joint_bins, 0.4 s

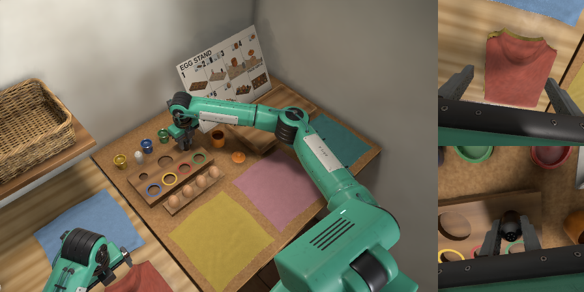R joints 87 26 -87 62 -94 90 -144, 757 -207 59, 1 0 -100, 0 -100 0, 29. L joints 94 60 -79 121 99 -102 62, 477 280 169, -1 0 -100, 0 -100 0, 110. Torso joints 523. Base. Camera 90 266 1070, 44 -43 -79, -69 -72 1

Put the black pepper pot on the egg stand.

128 128 128 128 128 128 128 103 128 128 128 128 128 128 128 255 128 128 128 128
